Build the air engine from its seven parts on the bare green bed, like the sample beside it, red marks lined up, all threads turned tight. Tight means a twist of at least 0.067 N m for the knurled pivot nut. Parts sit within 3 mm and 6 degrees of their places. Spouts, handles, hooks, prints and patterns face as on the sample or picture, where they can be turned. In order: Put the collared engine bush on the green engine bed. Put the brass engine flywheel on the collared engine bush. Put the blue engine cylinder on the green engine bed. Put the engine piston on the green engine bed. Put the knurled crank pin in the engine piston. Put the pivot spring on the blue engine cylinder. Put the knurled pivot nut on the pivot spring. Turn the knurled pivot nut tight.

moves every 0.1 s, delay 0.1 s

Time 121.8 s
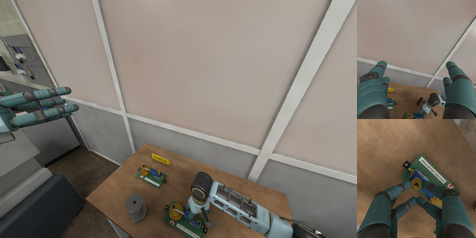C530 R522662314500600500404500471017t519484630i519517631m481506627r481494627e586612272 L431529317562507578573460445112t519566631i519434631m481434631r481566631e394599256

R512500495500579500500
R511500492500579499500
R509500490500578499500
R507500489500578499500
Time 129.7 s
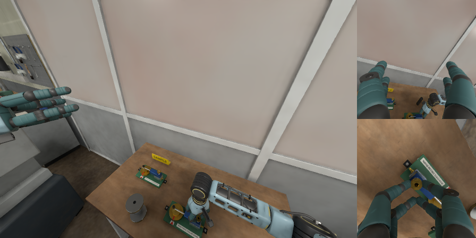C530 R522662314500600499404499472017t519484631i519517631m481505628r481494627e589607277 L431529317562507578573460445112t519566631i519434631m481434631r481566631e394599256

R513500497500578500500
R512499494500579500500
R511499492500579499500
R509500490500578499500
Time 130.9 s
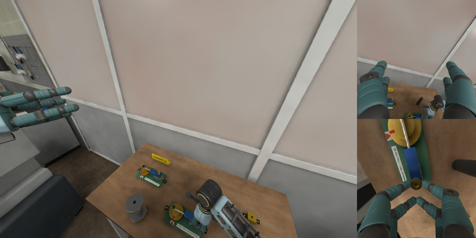C530 R527662307499600499571501571017t519483631i519516631m481505628r481494627e576624251 L431529318562507578573460445112t519566631i519434631m481434631r481566631e394599256

R489500494500578500500
R488500498500578500500
R488500500500579499500e449500481
R489500503500579499500e451497486
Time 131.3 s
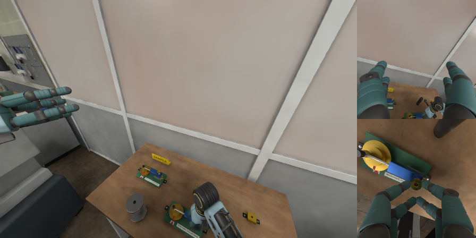C530 R524662306499600500600501502017t519483631i519516631m481505628r481494627e561628242 L431529318562507578573460445112t519566631i519434631m481434631r481566631e394599256

R490500504500574499500e463496493
R494500504500554500500e477497497
R497500502500530500500
hold
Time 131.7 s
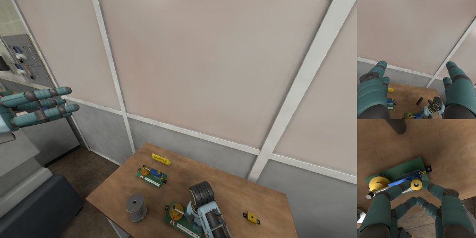C530 R521662307500600499570500428017t519483631i519516631m481505628r481494627e548627238 L431529318562507578573460445112t519566631i519434631m481434631r481566631e394599256

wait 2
Rt500511496i500481491
Rt500506498i500490496m500496498r500504498
Rt499500500i500500501m500499500r500499500
Rt500498500i500502500m500502500r500498500
Rt500496500i500504500m500504500r500496500
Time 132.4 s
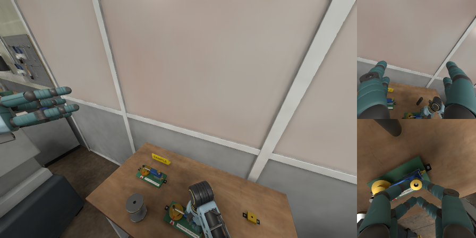C530 R520662307500600499562500422018t519482631i519517631m481506628r481493628e547627238 L431529318562507578573460445112t519566631i519434631m481434631r481566631e394599256

Rt500491499i500509499m500514501r500488501
Rt500492500m500515502r500486502
Rt500496500i500505500m500513502r500488503
Rm500508501r500492502
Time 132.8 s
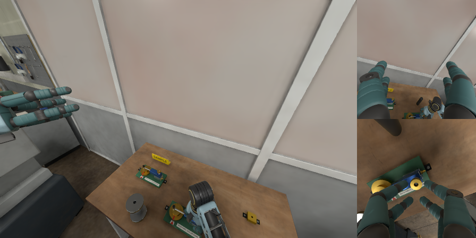C530 R520662307500600499562500422034t519474631i519524631m481517629r481483629e547627238 L431529318562507578573460445112t519566631i519434631m481434631r481566631e394599256

R502499499500494500500t500501500m500505501
R503499497500482500500
R506499496500464500500
R509500494500446500500r500499500e537503510
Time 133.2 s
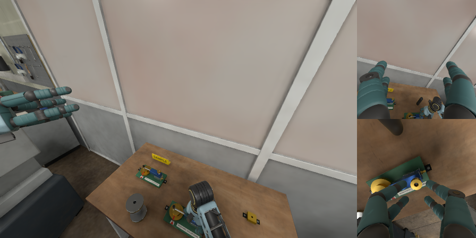C530 R520662307500600499567500426036t519474631i519526631m481524631r481476631e548627239 L431529318562507578573460445112t519566631i519434631m481434631r481566631e394599256

R511500495500433501500e546502514
R513500496500426501500e550499518
R513500498500423501500e550496521
R513500501500422501500e548492524
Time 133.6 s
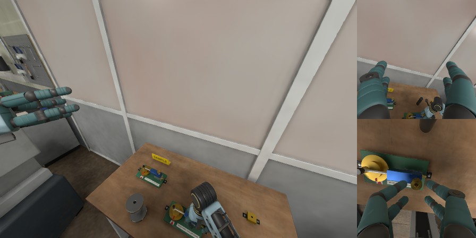C530 R523662306500600500599500483035t519474631i519526631m481525631r481475631e561628243 L431529318562507578573460445112t519566631i519434631m481434631r481566631e394599256

R513500503500422501500e546489527
R512499506500422501500
R510499508500422501500
R508499510500422501500
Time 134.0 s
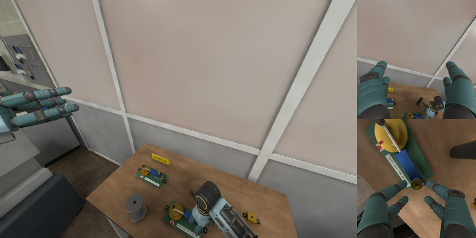C530 R526662307500600500576500565035t519474631i519526631m481525631r481475631e576625251 L431529318562507578573460445112t519566631i519434631m481434631r481566631e394599256

R505500511500422500500
R503500512500422500500
R500500512500422500500
R497499511499422501500
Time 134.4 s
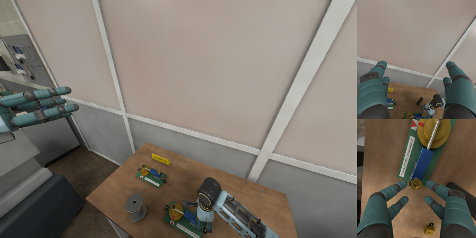C530 R528662310500600500509500600035t519474631i519526631m481525631r481475631e585619260 L431529318562507578573460445112t519566631i519434631m481434631r481566631e394599256

R495499510499422501500
R493499508500422501500
R491499506500422501500
R490499503500422500500
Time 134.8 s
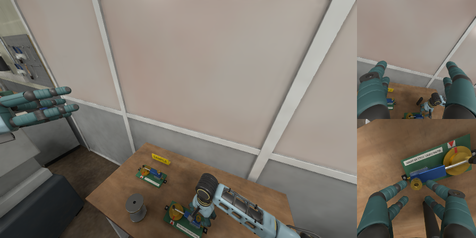C530 R526662314500600500422500563035t519474631i519526631m481525631r481475631e589612270 L431529318562507578573460445112t519566631i519434631m481434631r481566631e394599256

R489499501500422500500
R488499498500422501500
R489500495500422501500
R490500493500422501500
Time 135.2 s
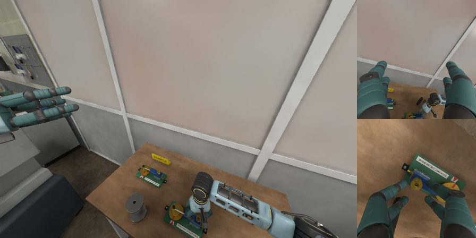C530 R523662314500600499402500480035t519474631i519526631m481525631r481475631e589607277 L431529317562507578573460445112t519566631i519434631m481434631r481566631e394599256

R492500491500422501500
R494499489500422501500
R497499488501422501500
R499499487501422500500
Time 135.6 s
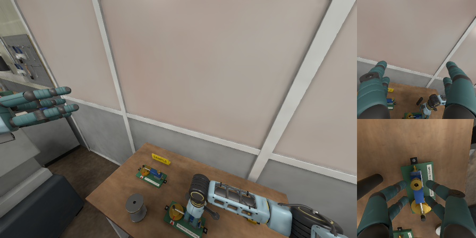C530 R520662312500600499452499412035t519474631i519526631m481525631r481475631e590602281 L431529317562507578573460445112t519566631i519434631m481434631r481566631e394599256

R500499489500435500500
R501500492500458500500
R501500496
hold
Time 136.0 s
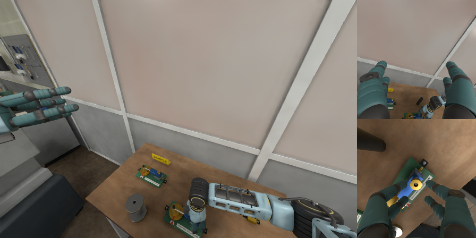C530 R519662309500600500525500403035t519474631i519526631m481525631r481475631e591598284 L431529317562507578573460445112t519566631i519434631m481434631r481566631e394599256

hold
hold
R500499500t500506500i500494500m500495500r500505500
Rt500512500i500488500m500489500r500511500
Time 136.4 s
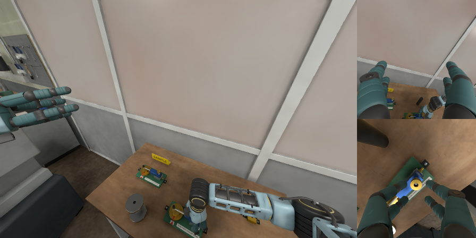C530 R519662308500600500531500405035t519475631i519526631m481525631r481475631e591598284 L431529317562507578573460445112t519566631i519434631m481434631r481566631e394599256

Rt500509500i500491500m500492500r500508500
R501499500500502500500t500503499i500493498m500494499r500506499
R501499501500512500500t500506497i500489495m500490496r500510496
R500499503500526500500t500510495i500482492m500485493r500515493
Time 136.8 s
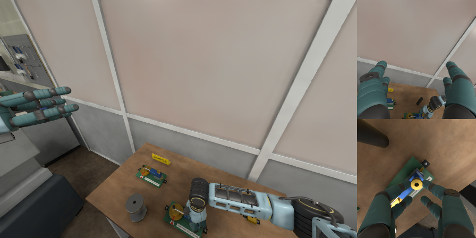C530 R519662309500600500529500404019t519482631i519518631m481516630r481484630e591598284 L431529317562507578573460445112t519566631i519434631m481434631r481566631e394599256

R500499507500545500500
R502499509500561500500t500511497m500491497r500509497
R504499510500571499500i500483493m500494498r500506498
R506499510500576499500
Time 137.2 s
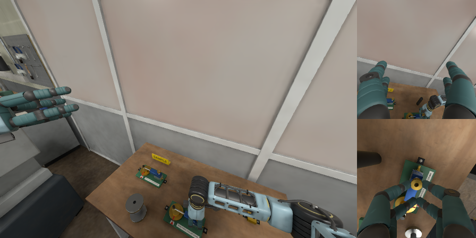C530 R519662311499600500479499402017t518484630i519517631m481506627r481494627e590600283 L431529317562507578573460445112t519566631i519434631m481434631r481566631e394599256

R508499509500577499500t500511496
R510499507500578500500
R512499505500578500500
R513500502500579500500
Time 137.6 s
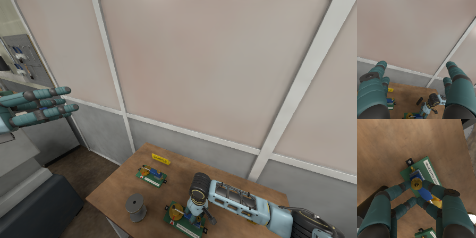C530 R521662314500600499412499452017t518484631i519517631m481506627r481494627e589605279 L431529317562507578573460445112t519566631i519434631m481434631r481566631e394599256

R513500499500578499500
R513499497500578499500
R512499494500578499500
R511499492500578500500
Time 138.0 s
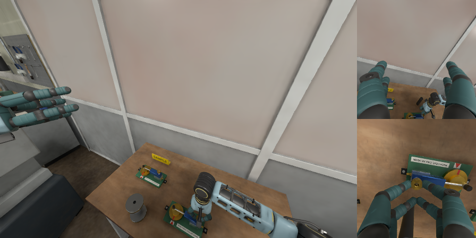C530 R525662314500600499407500537017t518484631i519517631m481506627r481494627e589610273 L431529317562507578573460445112t519566631i519434631m481434631r481566631e394599256

R509500490500579500500
R507499489500579500500
R504499488500579499500
R502499487500578499500
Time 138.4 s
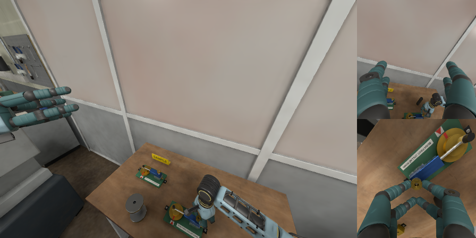C530 R528662311499600499470500595017t518484631i519517631m481506627r481494627e588615265 L431529317562507578573460445112t519566631i519434631m481434631r481566631e394599256

R499499487500578499500
R496500488500578500500
R494500489500578500500
R492500491500579500500e464515473
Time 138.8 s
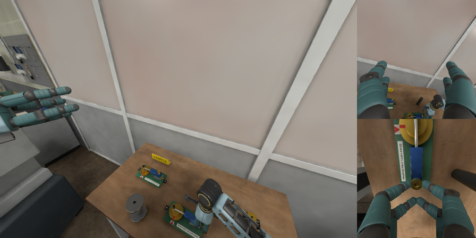C530 R527662308499600499553501585017t518484631i519517631m481506627r481494627e581622255 L431529318562507578573460445112t519566631i519434631m481434631r481566631e394599256

R490499493500579499500
R489499495500579499500
R489499498500578499500
R489499501500578499500e451503480
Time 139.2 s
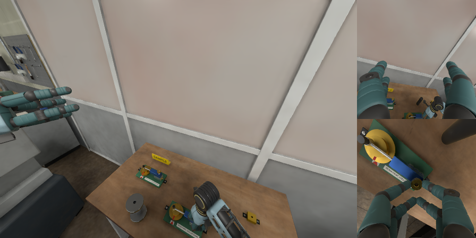C530 R525662306499600499597501523017t518484631i519517631m481506627r481494627e569627246 L431529318562507578573460445112t519566631i519434631m481434631r481566631e394599257

R489499503500578499500
R491500505500574499500
R494500504500554500500
hold
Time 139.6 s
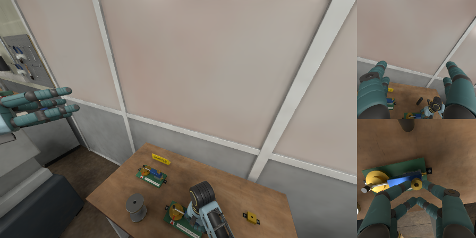C530 R521663307500600499574500433017t518484631i519517631m481506627r481494627e552627240 L431529318562507578573460445112t519566631i519434631m481434631r481566631e394599257

hold
hold
hold
hold
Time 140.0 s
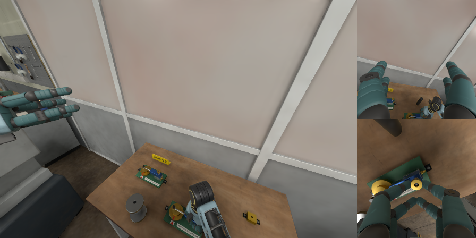C530 R520663307499600499562500422017t518484631i519517631m481506627r481494627e547627238 L431529318562507578573460445112t519566631i519434631m481434631r481566631e394599256

Rt500506498i500491497m500497499r500503499
Rt499500500i500499500m500501500r500501500
Rt500498500i500502500m500502500r500498500
Rt500496500i500504500m500504500r500496500
Rt501492500i500508500m500511502r500488502
Rt501492500m500513503r500486503
Rt500496500i500504500m500512503r500488503
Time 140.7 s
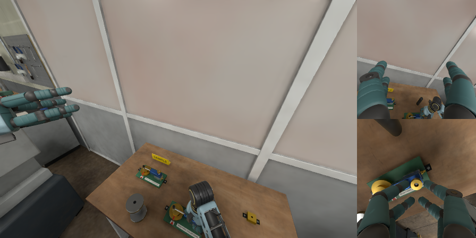C530 R520663307499600499562500422030t518477631i519523631m481514628r481486628e547627238 L431529318562507578573460445112t519566631i519434631m481434631r481566631e394599256

Rt500499500m500509502r500492502
R501499498500494500500r500495501
R503499497500482500500e504501500
R505499496501465500500m500502500
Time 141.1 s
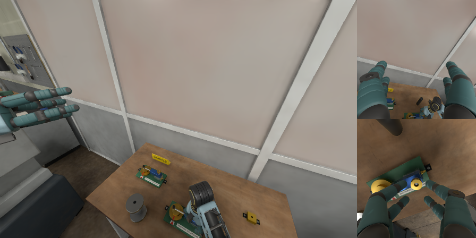C530 R520663307500600499563500423035t519474631i519525631m481523631r481477631e547627238 L431529318562507578573460445112t519566631i519434631m481434631r481566631e394599256

R508500495501447500500r500498500
R511500495500433500500e546504514
R513500496500426500500e553501521
R514500498500423500500e554497524
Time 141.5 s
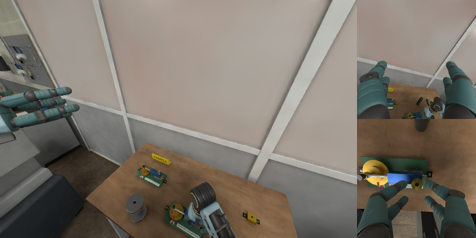C530 R522662306500600500596500473035t519474631i519525631m481525631r481475631e555628240 L431529318562507578573460445112t519566631i519434631m481434631r481566631e394599257

R514500500499422501500e551493525
R513500503499422501500e547489527
R512499506499422501500
R510499508500422501500
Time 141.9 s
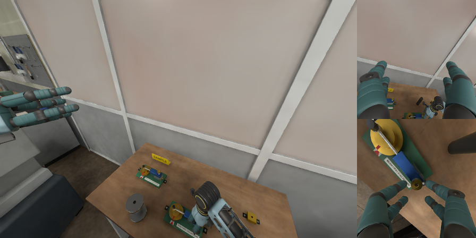C530 R526663306500600500583500556035t519474631i519525631m481525631r481474631e572626248 L431529318562507578573460445112t519566631i519434631m481434631r481566631e394599256

R508500510500422501500
R505500511500422500500
R503500512499422500500
R500499512499422500500
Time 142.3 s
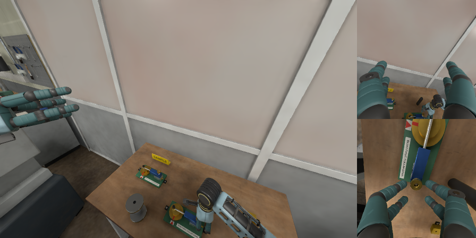C530 R528663310500600500510500600035t519474631i519525631m481525631r481474631e583621257 L431529318562507578573460445112t519566631i519434631m481434631r481566631e394599256

R498499511499422501500
R495499509500422501500
R493500508500422501500
R491500506500422501500
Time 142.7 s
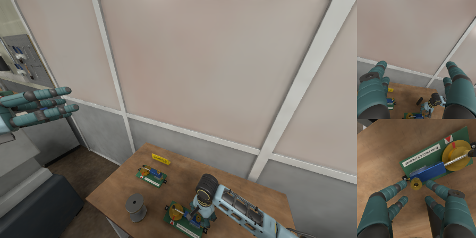C530 R527663313500600500430500571035t519474631i519525631m481525631r481474631e588614267 L431529318562507578573460445112t519566631i519434631m481434631r481566631e394599256

R489499504500422501500
R489499501500422501500
R488499498500422500500
R489499495500422500500
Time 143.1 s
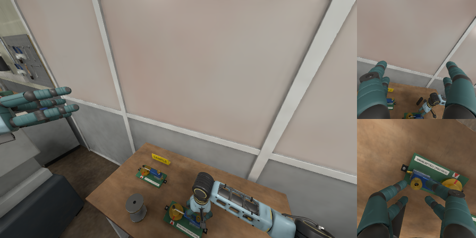C530 R524663315500600500400500502035t519474631i519525631m481525631r481474631e589609275 L431529318562507578573460445112t519566631i519434631m481434631r481566631e394599256

R490499493500422500500
R492499491500422501500
R494500490500422501500
R496500488500422500500e503489508
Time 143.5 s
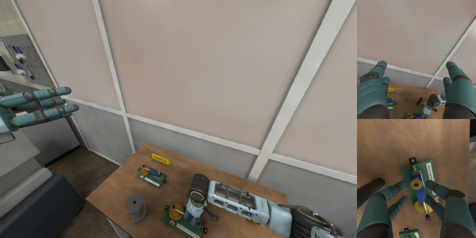C530 R520662313500600500443500418035t519474631i519525631m481525631r481474631e589604280 L431529317562507578573460445112t519566631i519434631m481434631r481566631e394599256

R499500487500422500500
R500499488500435500500
R501499493500458500500
hold
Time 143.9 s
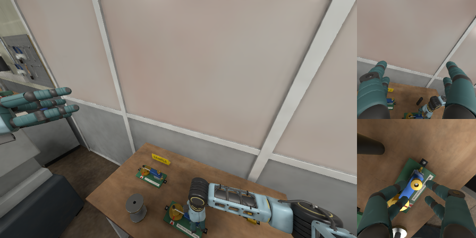C530 R519663309500600500520500402035t519474631i519525631m481525631r481474631e590600283 L431529317562507578573460445112t519566631i519434631m481434631r481566631e394599256

hold
hold
hold
Rt500505500i500494500m500495500r500505500
R501500498t500511500i500488500m500489500r500511500
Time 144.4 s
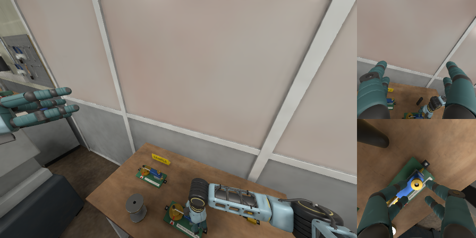C530 R519663309500600500531500405035t519474631i519525631m481525631r481474631e591599283 L431529317562507578573460445112t519566631i519434631m481434631r481566631e394599256

R501500498500500501500t500511500m500489500r500511500
R501500499500503501500t500502499i500497499m500497499r500503499
R500500501500515501500t500504498i500492497m500494498r500506498
R500500504500532500500t500508496i500486494m500489495r500511495
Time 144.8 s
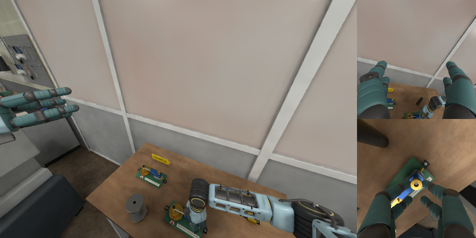C530 R519663309500600500530500405019t519482631i519518631m481516631r481484631e591599283 L431529317562507578573460445112t519566631i519434631m481434631r481566631e394599256

R500499507500551500500t500510496i500485494m500488495r500512495
R502499510499565500500t500511496i500485494m500490496r500510496
R504499510499574500500t500510497m500495498r500505498
R507499510500577499500
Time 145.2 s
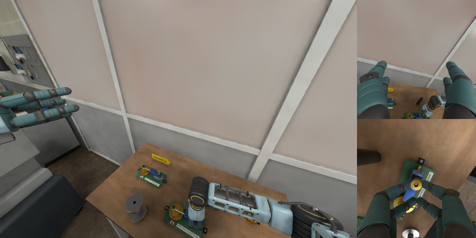C530 R519663311499600500483499401017t519483630i519516630m481506626r481493626e590602281 L431529317562507578573460445112t519566631i519434631m481434631r481566631e394599256

R509499508500579499500i500484494r500503499
R511499507500579499500
R512499504500579500500
R513499502500575500500
